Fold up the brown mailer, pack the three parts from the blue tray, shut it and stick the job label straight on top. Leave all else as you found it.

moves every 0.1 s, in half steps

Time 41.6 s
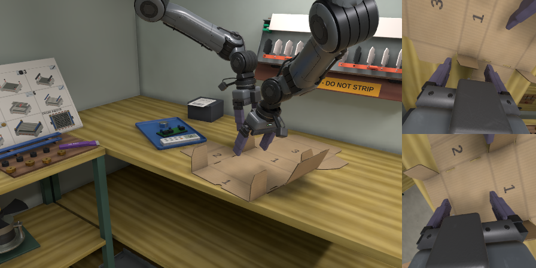C520 R535611513474592529582505557094e561509426 L540605550511599488429499430080e462505560

R488542514505476491500 L501506503501510498500
R492526507503486495500
hold
R501502498
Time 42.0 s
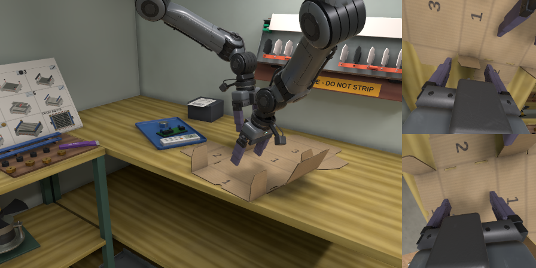C520 R533617515475593528575500567094e559509433 L540606550511599488426500433080e462505561

R500500500500500500500 L498500499
hold
hold
R493508505 L500516500498502499500
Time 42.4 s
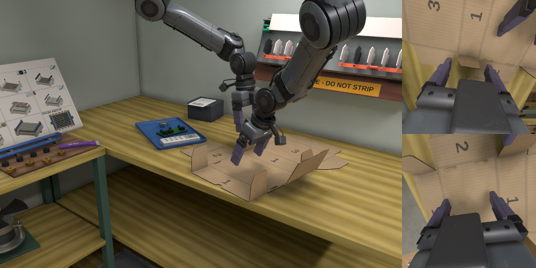C520 R533617515475593528575500567094e559509433 L540606550511599488426500433080e462505561

R485514510 L500534500
R477520517 L500546500
R477524517 L501550498
R483524511 L496538495
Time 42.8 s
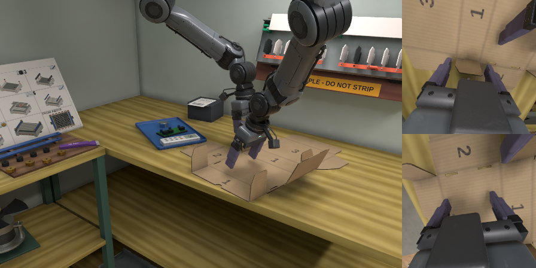C520 R529621518475593528575500567094e554509440 L540615550512598487425500434080e467506559

R493522505 L490522493
R497522501 L490510490
R500520500 L490502490
R501522498 L486492492
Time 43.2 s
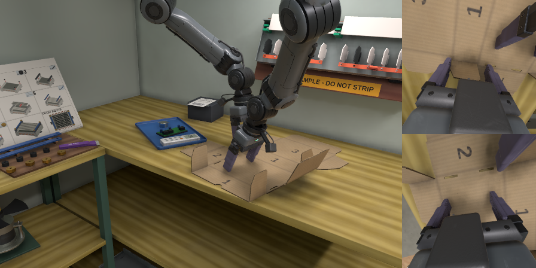C520 R528624519475593528575500566094e551508444 L539618548512598487425500433081e466506558

R501522498e491492529 L479484489
Re493492530 L472476480
L464474474
L456476467
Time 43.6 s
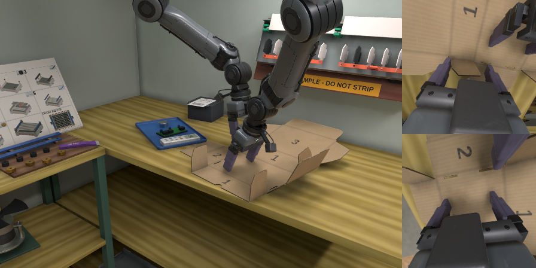C520 R528624519475593528575500566094e552507444 L536613546514598488426502433082e460505559

L451480460
L448486458
L451490460
L467490473
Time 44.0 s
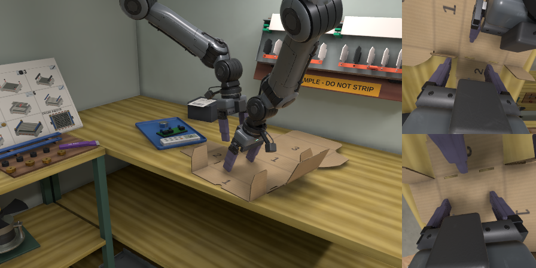C520 R528624519475593528575500566094e552507444 L528609539512598487425501433080e451503559

L468496476
L482496491
L502494505
L521488520
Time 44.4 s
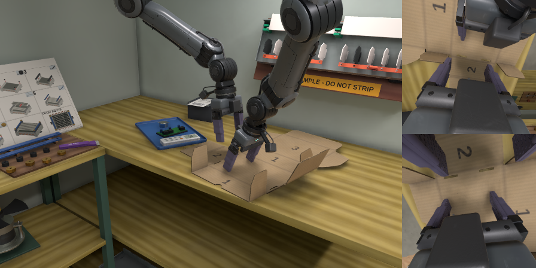C520 R528624519475593528575500566094e552507444 L523608535512598487425500434080e448502558

L531482530
L532476533
L521472525
L491472495
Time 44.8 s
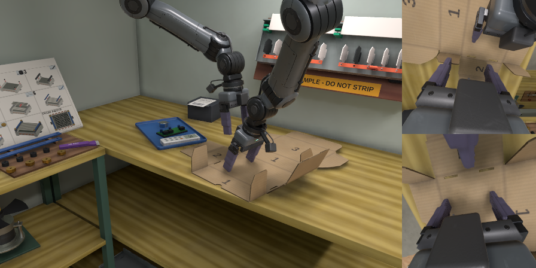C520 R528624519475593528575500566094e552507444 L530603540512598487425500434080e451502560

L459474467
L434486446
L426496440
L426502435
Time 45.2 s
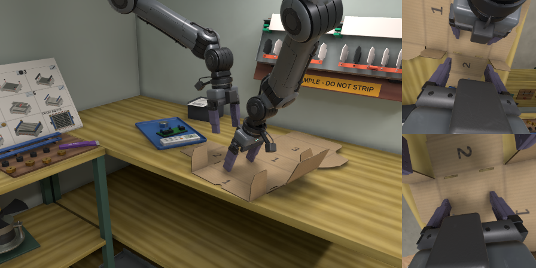C520 R528624519475593528575500566094e552507444 L519600531512598487425500434080e440499560

L428504439
L429508442
L433510443
L453520461
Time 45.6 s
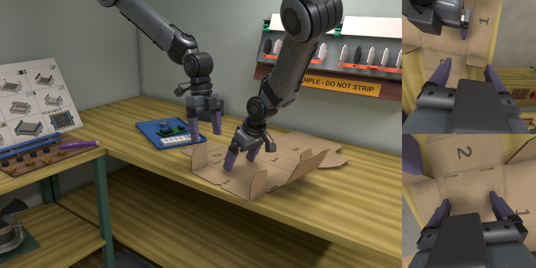C520 R528624519475593528575500566094e552507444 L502602516512598487425500434080e431495557

L475530482
L491522495
hold
hold
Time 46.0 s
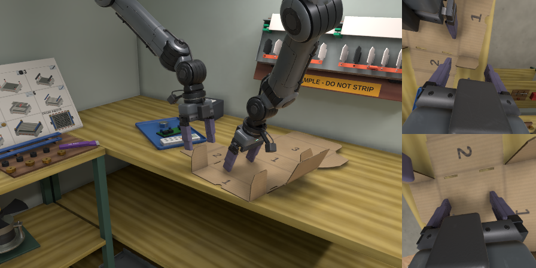C520 R528624519475593528575500566094e552507444 L499606513512598487425500434080e431495556

hold
hold
hold
L497500505
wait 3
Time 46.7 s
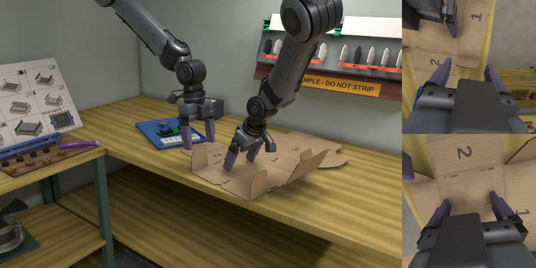C520 R528624519475593528575500566094e552507444 L498606513512598487425500434080e431495556

L515488522
L535478544502500501500
L557482563504502505500
L572490568506502506500
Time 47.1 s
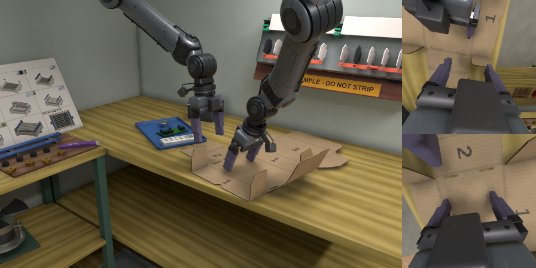C520 R528624519475593528575500566094e553507444 L508603523510599489425500434080e434496558

L581496573508500506500
L578500574508500506500
L580500575508500506500
L578500574507500508500
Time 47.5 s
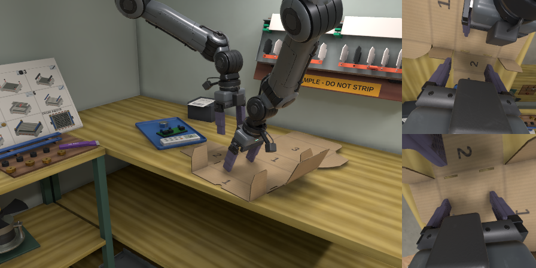C520 R528624519475593528575500566094e552507444 L526603539505600494425500434080e448503558

L576506570506500506500
L568516564505500503500
L546532545
L523546524
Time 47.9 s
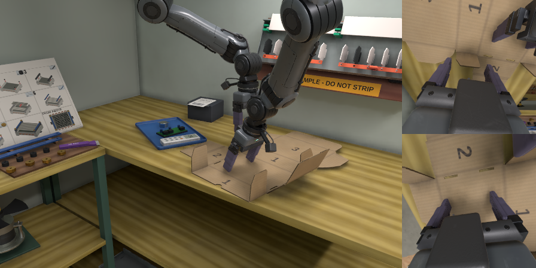C520 R528624519475593528575500566094e552507444 L539608550503600497425500434080e464506559

L504554509
L499552502502500501500
L493536496
L489516494
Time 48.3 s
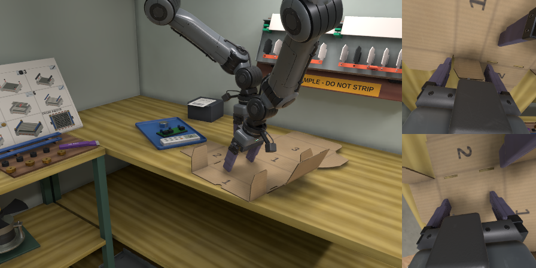C520 R528624519475593528575500566094e552507445 L539617550502600497425500434080e470507557

L487506495
L489500494
L488492493
L482484491
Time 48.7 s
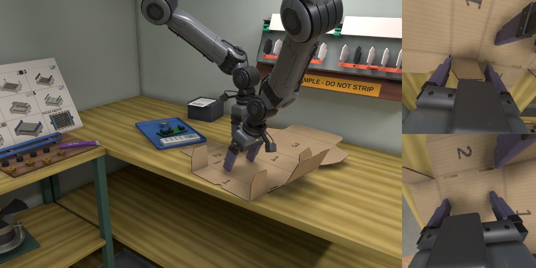C520 R528624519475593528575500566094e552507444 L537616548503600498425501434081e468507557

L478480486
L475480482
L474484481
L477488483
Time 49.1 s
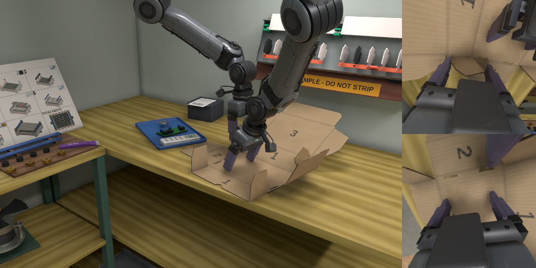C520 R528624519475593528575500566094e552507444 L534612546503600498425502434081e462506557

L481494490
hold
hold
L491504495
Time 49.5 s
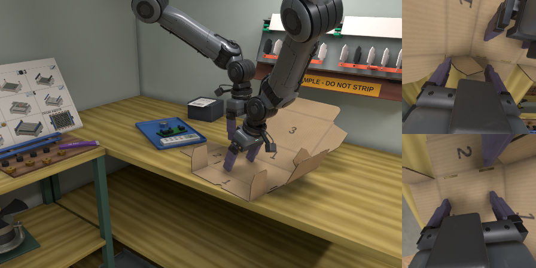C520 R528624519475593528575500566094e552507444 L533611545503600498425501434081e460506558

L489502494
L483498489500502504500
L475494482502502505500
L465492472
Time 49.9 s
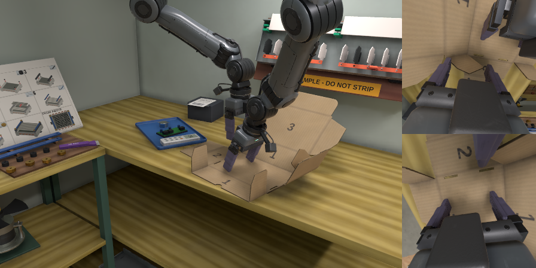C520 R528624519475593528575500566094e552507444 L531610543502600500425502434081e459506557

L455492465
L452498463
L454506466
L467508478
